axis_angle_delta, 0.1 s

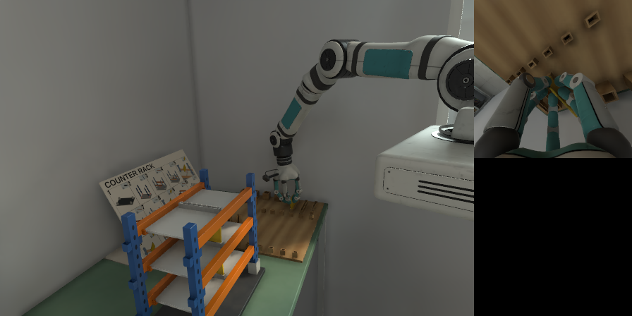R 647 -230 878, -13 -5 -99, 36 -93 0, 19, tips 0 -18 147, 17 -6 147, 10 14 147, -10 15 147, -17 -5 147. Base. Camera -13 699 1368, 69 -67 -26, -71 -71 -5

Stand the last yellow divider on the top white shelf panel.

gripper: 0.9; thumb: 0.0 0.5 0.0; index: -0.5 0.2 0.0; middle: -0.3 -0.5 0.0; ring: 0.3 -0.5 0.0; little: 0.6 0.2 0.0
